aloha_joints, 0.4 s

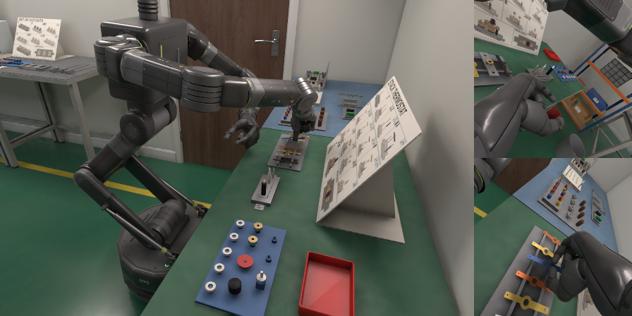R joints 89 21 -97 68 117 -53 -51, 552 -11 32, 1 0 -100, 5 100 0, 0, tips 17 35 106, 19 55 107, 6 44 68, -10 41 61, -21 40 55. L joints 53 27 -80 104 75 -10 60, 368 -152 70, -42 -88 -21, -90 43 0, 19, tips 15 -23 125, 15 -71 125, 6 -44 74, -10 -40 66, -21 -39 60. Torso joints 253. Base. Camera 628 -962 491, -25 83 -50, 95 30 1
[0.920, 0.471, -1.394, 1.823, 1.306, -0.169, 1.042, 0.20, 0.015, -0.023, 0.125, 0.015, -0.071, 0.125, 0.006, -0.044, 0.074, -0.010, -0.040, 0.066, -0.021, -0.039, 0.060, 1.558, 0.368, -1.688, 1.195, 2.035, -0.932, -0.887, 0.00, 0.017, 0.035, 0.106, 0.019, 0.055, 0.107, 0.006, 0.044, 0.068, -0.010, 0.041, 0.061, -0.021, 0.040, 0.055, 0.253, 0.000, 0.000, 0.000]

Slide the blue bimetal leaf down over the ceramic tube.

[0.920, 0.471, -1.394, 1.823, 1.306, -0.169, 1.042, 0.21, 0.015, -0.023, 0.125, 0.014, -0.071, 0.125, 0.006, -0.044, 0.075, -0.010, -0.041, 0.066, -0.021, -0.039, 0.060, 1.567, 0.369, -1.681, 1.197, 2.036, -0.943, -0.880, 0.00, 0.017, 0.037, 0.105, 0.019, 0.053, 0.107, 0.006, 0.044, 0.069, -0.010, 0.041, 0.061, -0.021, 0.040, 0.055, 0.253, 0.000, 0.000, 0.000]
